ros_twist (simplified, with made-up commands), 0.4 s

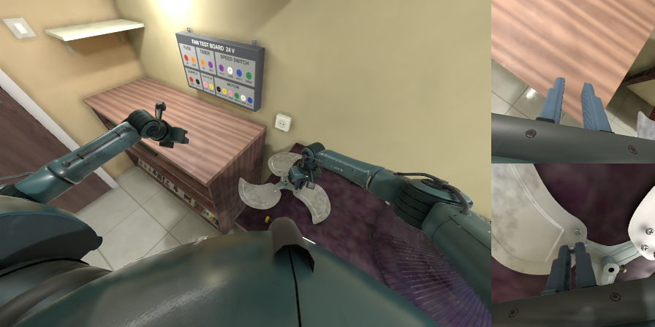R 547 -130 784, 0 1 -100, -32 95 1, 8. L 550 362 960, 61 0 -79, 1 -100 0, 23. Base. Head 11 49. Camera 106 15 1394, 65 13 -75, 20 -98 0

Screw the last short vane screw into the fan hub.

right_twist: {linear: {x: 0.006, y: 0.012, z: -0.015}, angular: {x: -0.02, y: -0.01, z: 0.00}}
right_gripper: {position: 0.005}
left_twist: {linear: {x: 0.000, y: 0.000, z: 0.000}, angular: {x: 0.00, y: 0.00, z: 0.00}}
left_gripper: {position: 0.023}
cmd_vel: {linear: {x: 0.000, y: 0.000}, angular: {z: 0.000}}
head: {pan: 0.00, tilt: 0.00}
